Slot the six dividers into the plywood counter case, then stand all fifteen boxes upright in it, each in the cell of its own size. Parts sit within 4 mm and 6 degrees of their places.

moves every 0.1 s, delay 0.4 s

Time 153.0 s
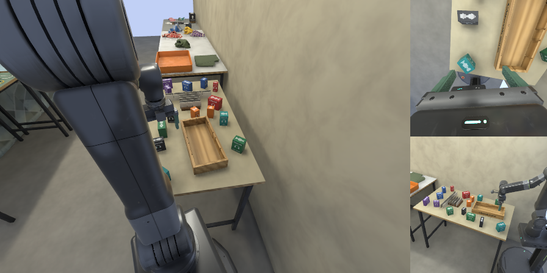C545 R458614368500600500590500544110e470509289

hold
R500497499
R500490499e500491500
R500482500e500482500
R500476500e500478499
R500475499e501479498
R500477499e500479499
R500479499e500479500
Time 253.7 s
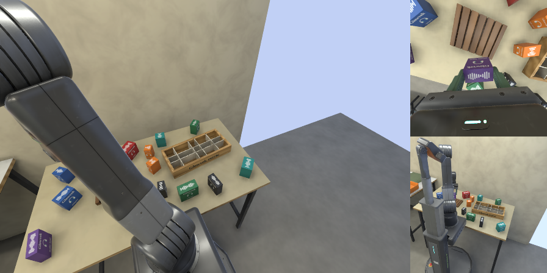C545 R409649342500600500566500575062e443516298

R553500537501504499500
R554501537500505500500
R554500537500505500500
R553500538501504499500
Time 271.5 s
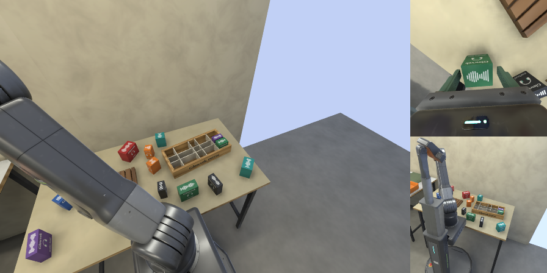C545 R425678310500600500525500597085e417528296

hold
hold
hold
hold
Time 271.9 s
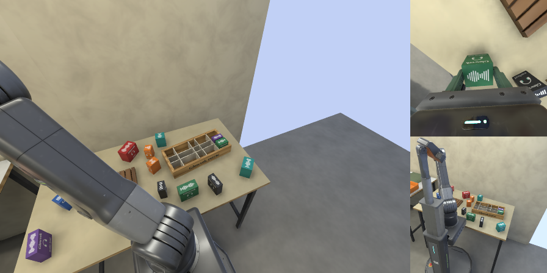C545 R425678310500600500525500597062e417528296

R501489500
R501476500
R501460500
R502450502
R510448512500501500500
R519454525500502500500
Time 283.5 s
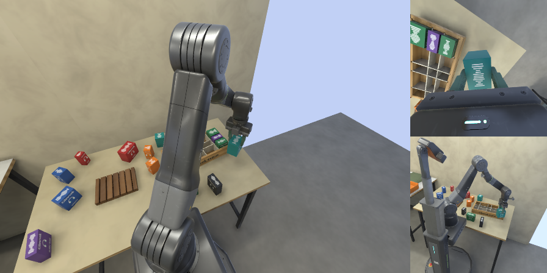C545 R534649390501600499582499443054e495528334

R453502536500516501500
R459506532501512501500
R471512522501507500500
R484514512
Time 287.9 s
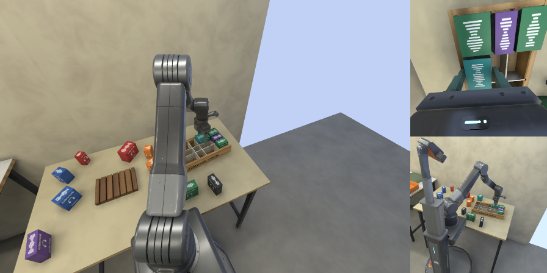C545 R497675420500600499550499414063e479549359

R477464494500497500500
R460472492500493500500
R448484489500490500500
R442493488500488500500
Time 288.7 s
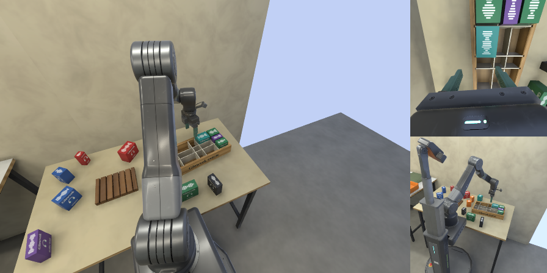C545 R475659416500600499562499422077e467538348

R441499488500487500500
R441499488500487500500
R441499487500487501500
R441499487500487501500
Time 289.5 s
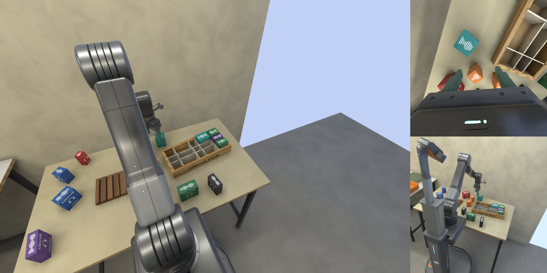C545 R424659406500600500587499451077e441538340

R454511491500493501500
R470516493500496501500
R485516496
R495510498
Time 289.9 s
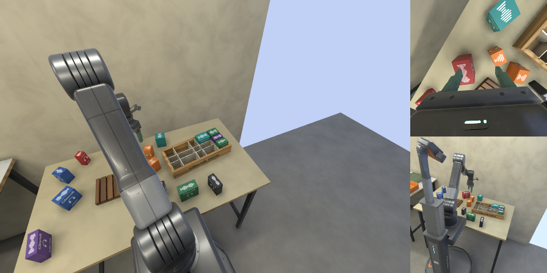C545 R399661401501600500594499467077e428542337

hold
hold
hold
hold
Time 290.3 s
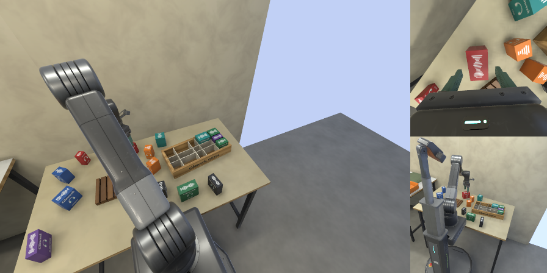C545 R390667399500600500596500471077e422547337

hold
R501500500
hold
R502499500
hold
R501499500
hold
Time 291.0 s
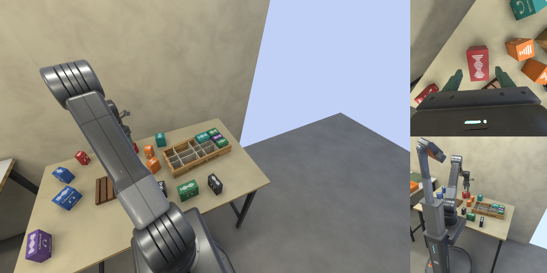C545 R390667399500600500596500471077e422547337

R501505499
R501514498
R501522499
R500524500
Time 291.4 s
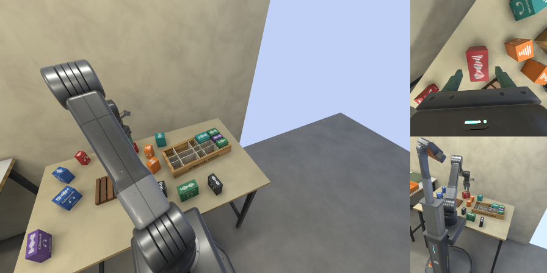C545 R390667400500600500596500471077e422547338

R501518499
R501508499
hold
hold
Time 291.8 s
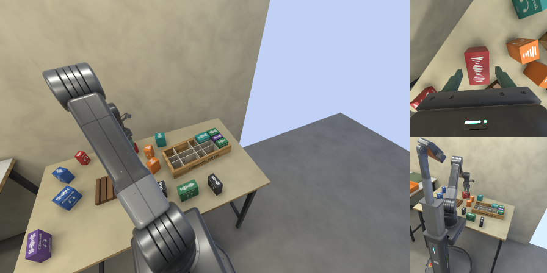C545 R390675400500600499596500471077e420552340

R500499500500500500475
hold
R501499499
hold
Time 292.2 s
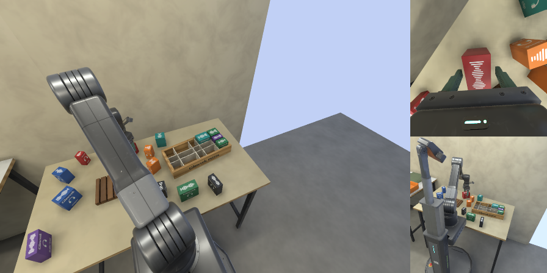C545 R390678399500600500596500471077e419553341

hold
hold
hold
hold
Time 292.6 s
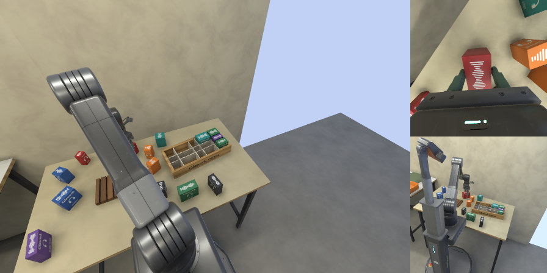C545 R390678399500600500596500471054e419553341

R500488500
R500476500
R501460499
R504449499500501500500
R516446500500503500500
R531453501500506500500
R548471502500511500500
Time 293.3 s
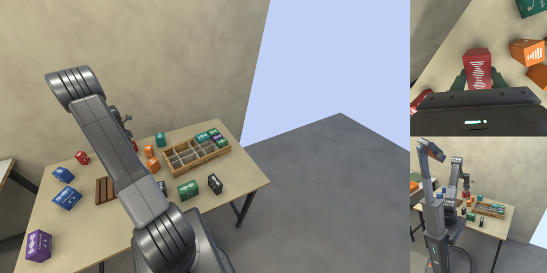C545 R390671399500600499596500471054e422548338

R560488502500517500500
R565497502500519500500
R565499502500519500500
R565499503500519499500
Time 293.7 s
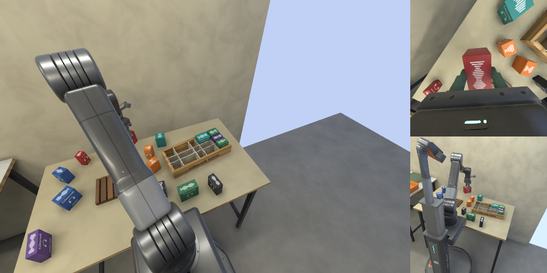C545 R399650400500600500593500464054e433536332

R565499503500520499500
R565499502500520500500
R564500502500519500500
R561502502500516500500
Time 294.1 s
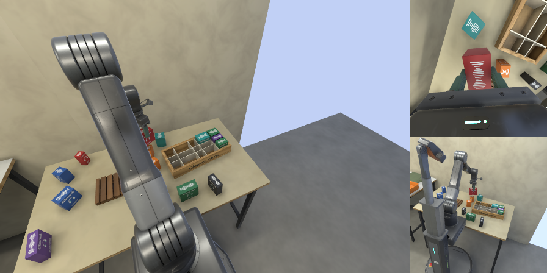C545 R426649401499600500580500440054e447530333

R554506502500513499500
R538511500500508499500
R521515500
R508510500
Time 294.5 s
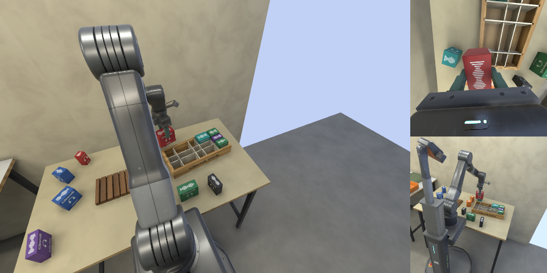C545 R454649403499600500559500420054e459528335

hold
R500499498
hold
hold
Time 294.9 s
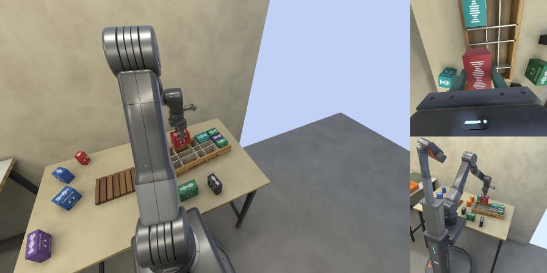C545 R468655403500600499551500414054e464530339

hold
hold
R499499498
hold
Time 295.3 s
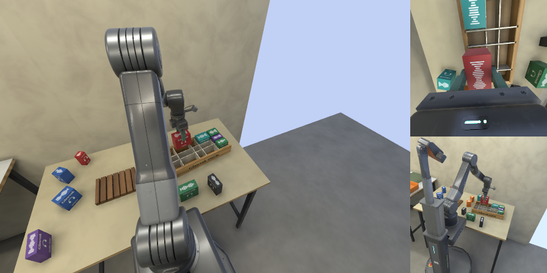C545 R469655403500600500551500414054e464530339

R499498499
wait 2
R500505499
R501510499
R501513499
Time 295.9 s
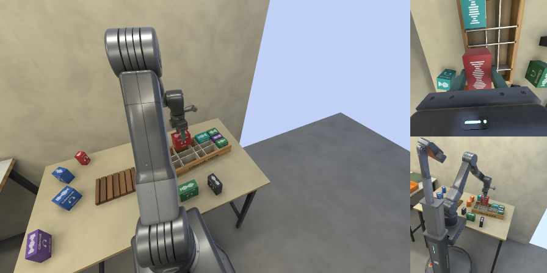C545 R468655403500600500551500414054e464530338

R500513499
R499511499
R500509499
R500506498
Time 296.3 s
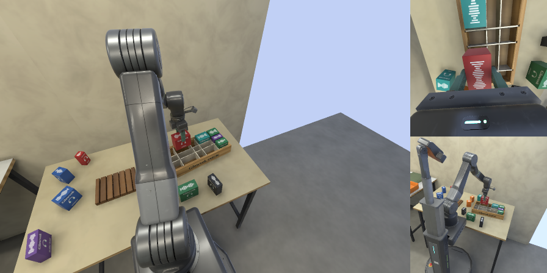C545 R468658403500600500551500414054e464532341

R500504499
hold
hold
hold
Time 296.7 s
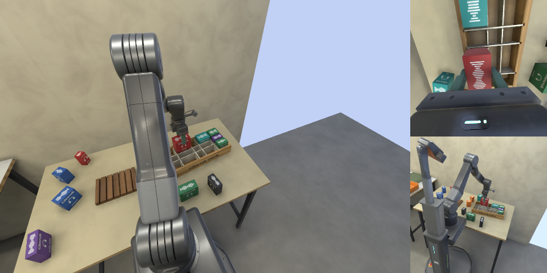C545 R468663403500600499551500414054e463534343

R500505499
R500512499
R500518498
R499519499
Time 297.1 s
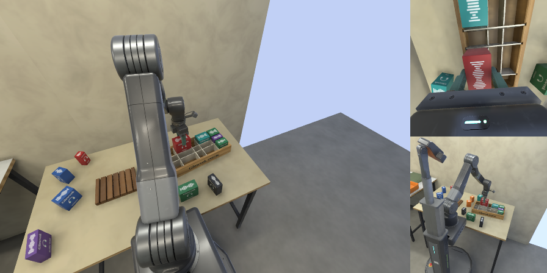C545 R468664403500600500551500414054e463534344

R499517499
R500512499
R500507498
R500504499500500500509
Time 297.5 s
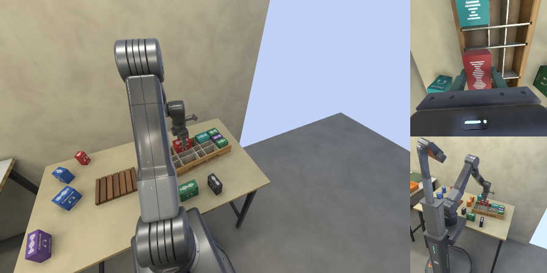C545 R468671403500600499551500414054e462538348

hold
hold
hold
hold
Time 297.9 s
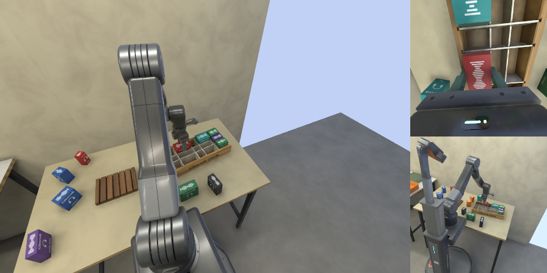C545 R468675403500600499551500414054e462541350

hold
R500497499
R500488499
R497477499500499500497
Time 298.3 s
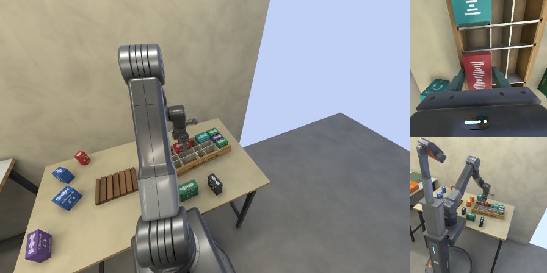C545 R468676403500600499551499414063e462541351

R484468497500491500500
R468467496500481500500
R454477495500471500500
R446490494500465500500
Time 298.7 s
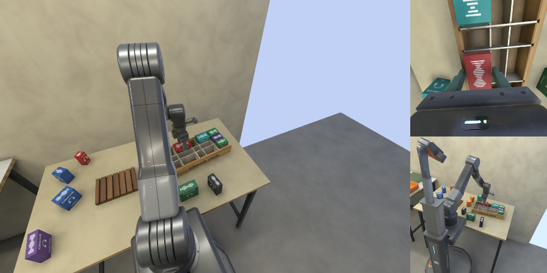C545 R468671403500600499552500415063e462538348

R442497494500462500500
R442499493500462500500
R444503493500463501500
R449507494500466501500
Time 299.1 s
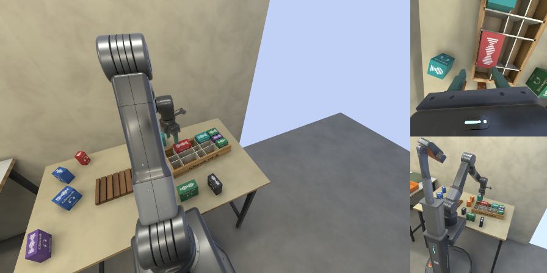C545 R450661402500600500581500441060e453533340

R462512496500477500500
R478515497500489500500
R491510499
R498503500501499501500
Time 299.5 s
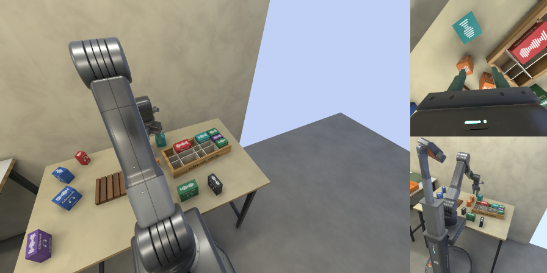C545 R426663399500600500600500492060e441536338

hold
hold
hold
hold
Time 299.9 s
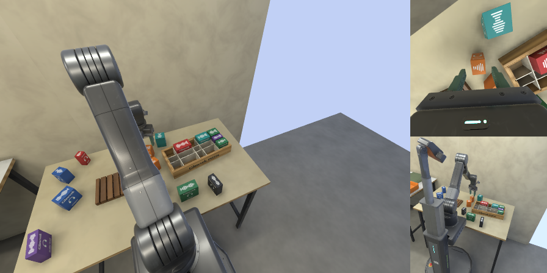C545 R420667399500600500600500502060e437539339

R501499499
hold
hold
R501499500
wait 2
R500510499
R500520498
R500524499500499500500
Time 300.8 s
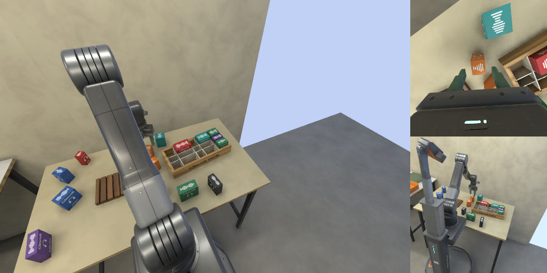C545 R420667399500600500600500502060e437539339

R500522499
R500513499
R501504499
hold
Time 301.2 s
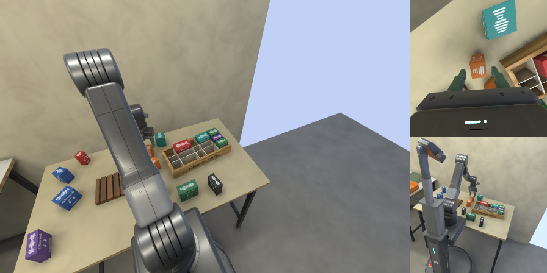C545 R420675399500600500600500503060e435543342

R501499499500500500475
R500499499
hold
hold
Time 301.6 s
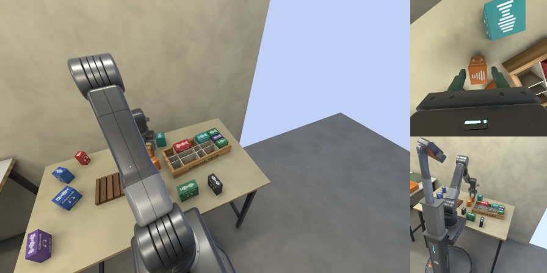C545 R420678399500600500600500503060e434545344

hold
hold
hold
hold
R500489500
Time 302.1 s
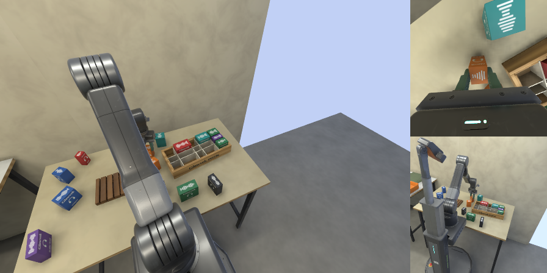C545 R420678399500600500600500503037e434545344

R500477500
R501461499
R503451498
R514448498500499500500
R528453497500497500500
R545470496500492500500
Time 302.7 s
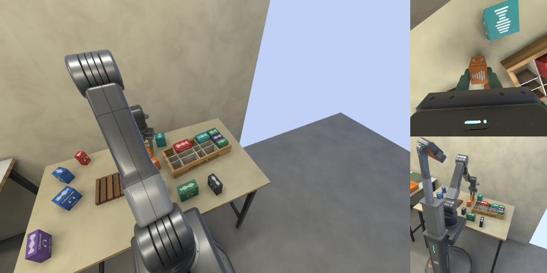C545 R420669399500600500600500503037e437540340

R557487494500488500500
R562497494499487500500
R563499493499487499500
R563499493500486499500
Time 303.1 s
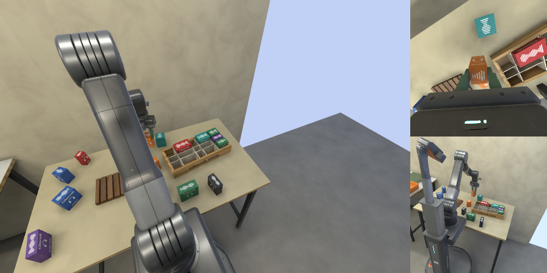C545 R431650398500600500600500509037e447528331

R564499493501486499500
R564499493500487499500
R562500494500487499500
R558503494500488500500
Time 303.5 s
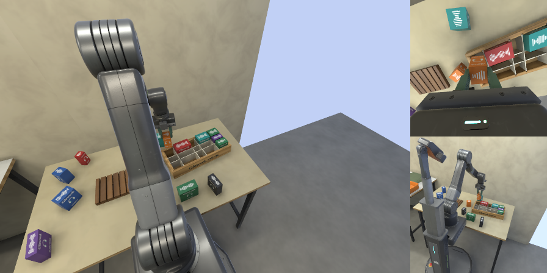C545 R458649395500600500596500529037e460525330

R553507494500490500500
R537512495
R520515497500498499500
R507510499
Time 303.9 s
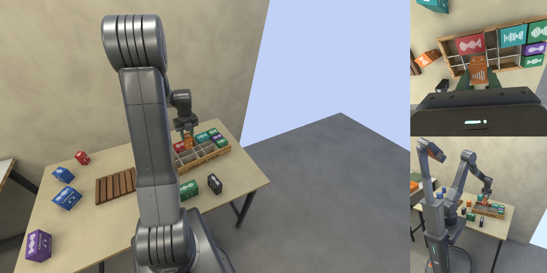C545 R485650393500600500588500547037e472523330

R502503499
hold
hold
hold
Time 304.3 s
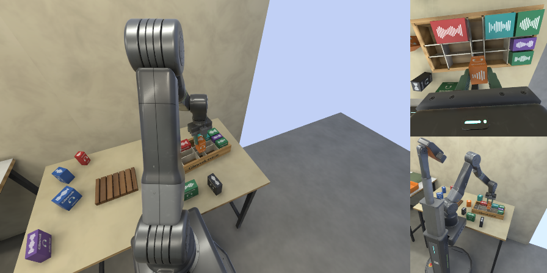C545 R495655392500600500586500551037e477526334

hold
R498499498
hold
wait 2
R499504499
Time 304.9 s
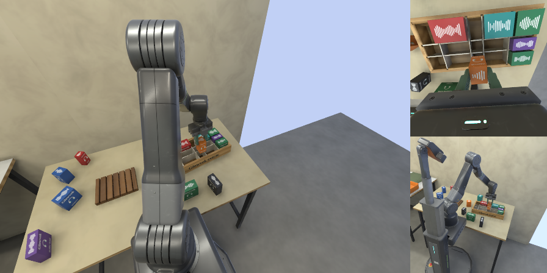C545 R496655392500600500586500551037e477526334

R499510499
R500513499
R500513499
R500511499
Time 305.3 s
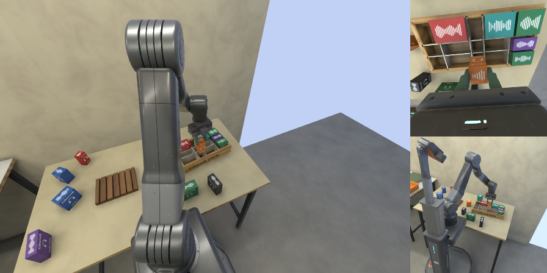C545 R495656392500600500586500551037e477526335

R499509499
R499506499
R500504498
R500502498
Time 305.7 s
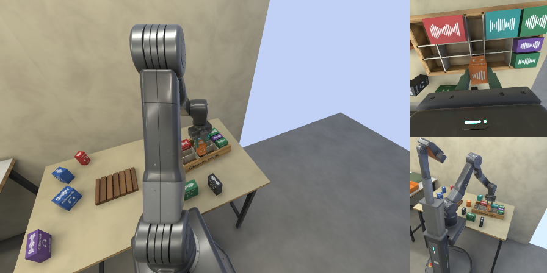C545 R495662392500600500586500551037e477529339

hold
hold
hold
R500505499
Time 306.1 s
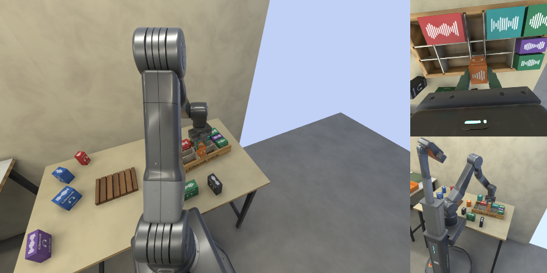C545 R495664392500600500586500551037e477530340

R500512499
R500518499
R499520499
R499517499
R500512499
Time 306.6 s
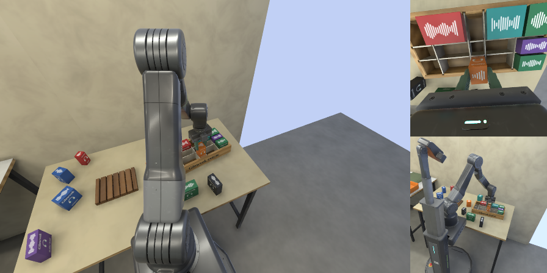C545 R495667392500600500586500551037e477532342

R500507498
R500504498501500500509
hold
hold
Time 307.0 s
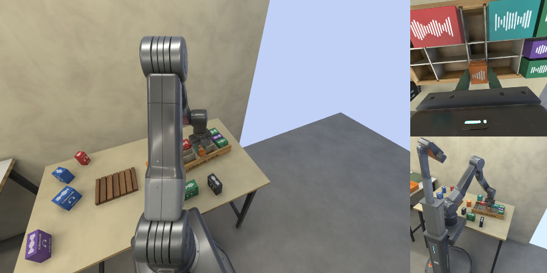C545 R495674392500600500586500551037e478536347

hold
R499497499
R499488499
R497477498500500500531
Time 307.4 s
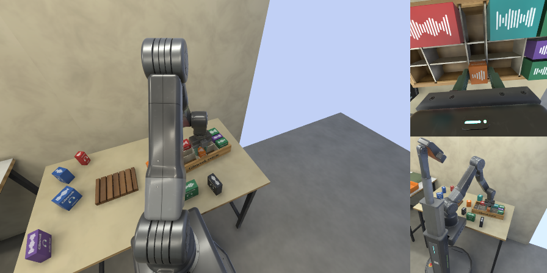C545 R495675392500600500586499551046e478537348

R485467494500498500500
R469464490500495500500
R452474486500492500500
R441488484500490500500
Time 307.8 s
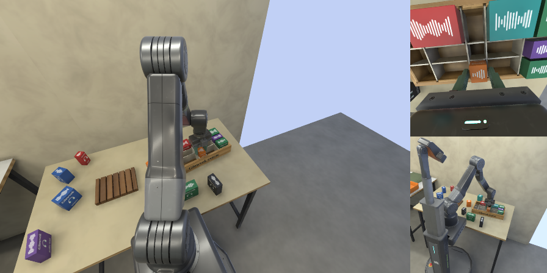C545 R495671392500600500586500551067e477534344

R436497483500489500500
R435499481499489500500
R436499481499489501500
R437500482500489501500
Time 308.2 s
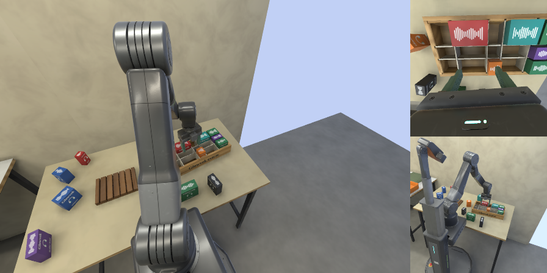C545 R476660387501600501580499560077e467526333

R439505483500489501500
R445510484500491501500
R462515489500494501500
R479517494
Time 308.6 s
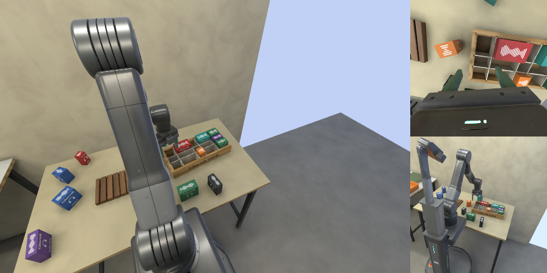C545 R449660379501600500569499572077e453524327

R492512498
hold
R501500499
hold
